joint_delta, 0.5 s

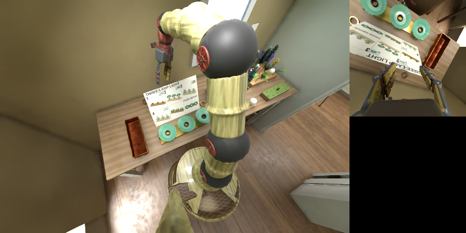R joints -8 18 9 84 12 77 144, 595 136 369, -15 18 -97, -63 74 24, 69. Torso joints 244. Base. Camera 42 179 897, 46 -10 -88, -21 -98 0

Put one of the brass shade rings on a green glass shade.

R437633497374415446388500
